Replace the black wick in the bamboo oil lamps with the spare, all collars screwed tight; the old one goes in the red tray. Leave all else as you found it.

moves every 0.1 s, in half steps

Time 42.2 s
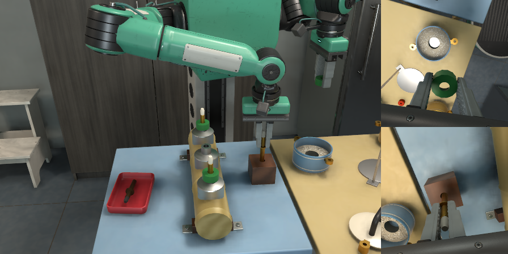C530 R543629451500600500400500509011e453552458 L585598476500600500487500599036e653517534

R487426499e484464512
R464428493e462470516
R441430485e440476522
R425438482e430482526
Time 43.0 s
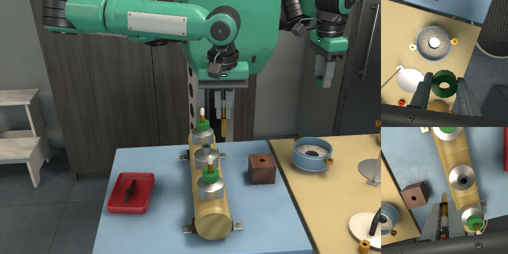C530 R517605445500600500400500509011e427543469 L585598476500600500487500599036e653517534

R432488485
R455500489
R476510494
R491510500
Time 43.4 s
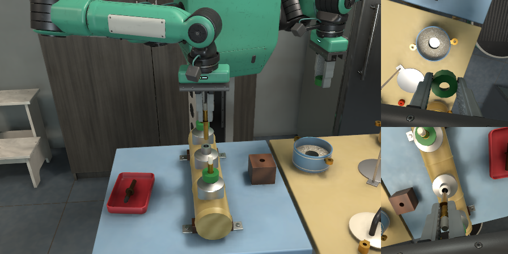C530 R506605442500600501400500509011e419546473 L585598476500600500487500599036e653517534

R499502502
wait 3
R499498502
R499504502
R501514503
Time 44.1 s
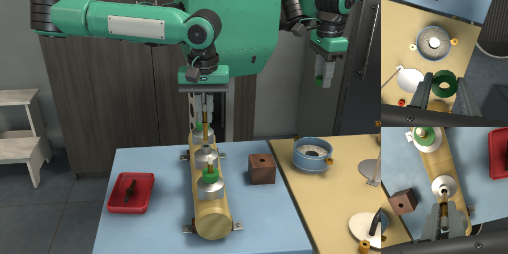C530 R506606442500600500400500509011e418546473 L585598476500600500487500599036e653517534

R502520501
R502520501
R501522503
R501526503
